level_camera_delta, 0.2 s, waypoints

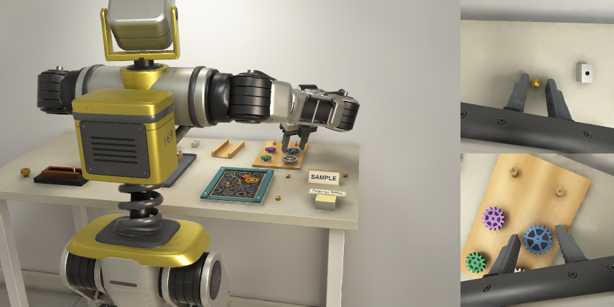R 187 554 1530, -14 92 36, 93 0 37, 55. L -231 547 1662, 19 91 37, 89 0 -46, 27. Base. Camera 1387, -1 35 94, 100 3 0

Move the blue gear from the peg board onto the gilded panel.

R500500500501501500488 B500500500
